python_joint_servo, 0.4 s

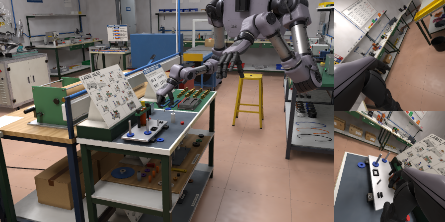R joints -29 16 117 6 -51 18, 328 -335 915, 1 5 -100, 99 -13 0, 23, tips 16 20 108, 23 72 110, 5 44 74, -11 40 66, -27 37 59. L joints 14 27 138 -160 104 -171, 438 231 1196, 13 16 -98, -99 11 -12, 96, tips 15 12 123, 26 -105 124, 5 -106 125, -16 -106 122, -40 -102 103. Torso joints 627. Base. Camera 1345 1000 1424, -58 -76 -30, -79 62 -2
right.servo_j([-0.501, 0.271, 2.041, 0.097, -0.889, 0.319])
right.gripper.move(0.023)
right.move_thumb(0.016, 0.020, 0.108)
right.move_index(0.023, 0.072, 0.110)
right.move_middle(0.005, 0.044, 0.074)
right.move_ring(-0.011, 0.040, 0.066)
right.move_little(-0.027, 0.037, 0.059)
left.servo_j([0.243, 0.466, 2.402, -2.795, 1.818, -2.992])
left.gripper.move(0.096)
left.move_thumb(0.015, 0.012, 0.123)
left.move_index(0.026, -0.105, 0.124)
left.move_middle(0.005, -0.106, 0.125)
left.move_ring(-0.016, -0.106, 0.122)
left.move_little(-0.040, -0.102, 0.103)
torso.move(0.627)
base.move(0.000, 0.000, 0.000)

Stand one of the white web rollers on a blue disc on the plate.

right.servo_j([-0.715, 0.389, 1.993, 0.066, -0.632, 0.454])
left.servo_j([0.243, 0.466, 2.402, -2.797, 1.818, -2.993])
